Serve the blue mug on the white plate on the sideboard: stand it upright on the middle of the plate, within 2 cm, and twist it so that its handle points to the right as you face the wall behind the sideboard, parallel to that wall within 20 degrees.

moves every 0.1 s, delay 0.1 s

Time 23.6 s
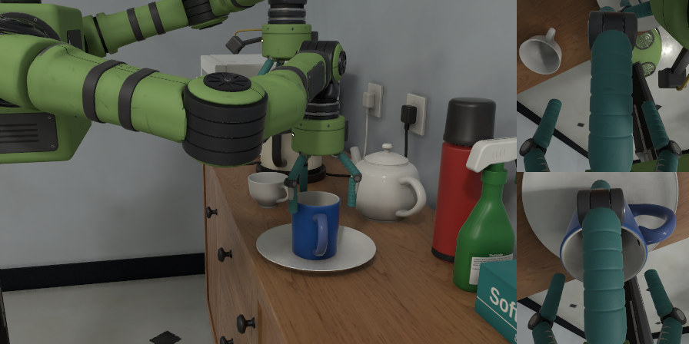C516 R522570452500600500527500404102e489527392 L511538477500600500519500402102e471492534

R487448485e497455482
R486461484e493465481
R488477487e494480486
R493489493e496490492
Re499497498
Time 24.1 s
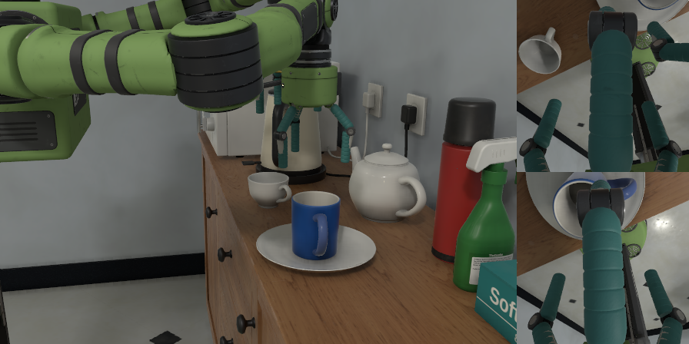C516 R518552447501600500527500404102e488511386 L511538477500600500519500402102e471492534

hold
hold
hold
hold
hold
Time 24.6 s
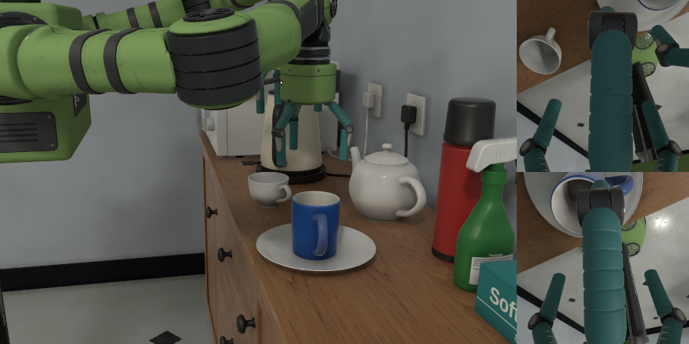C516 R517552446500600500527500404102e488510385 L511538477500600500519500402102e471492534

hold
hold
hold
hold
hold
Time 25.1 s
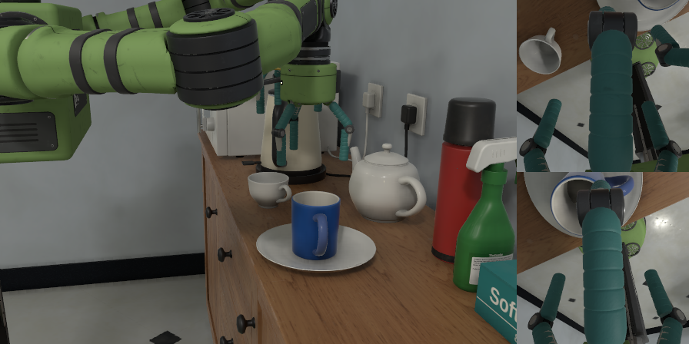C516 R517552446500600500527500404102e488510385 L511538477500600500519500402102e471492534

hold
hold
hold
hold
hold
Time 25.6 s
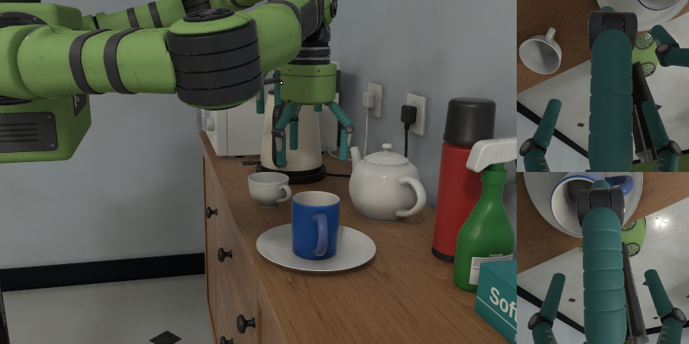C516 R517552446500600500527500404102e488510385 L511538477500600500519500402102e471492534

done
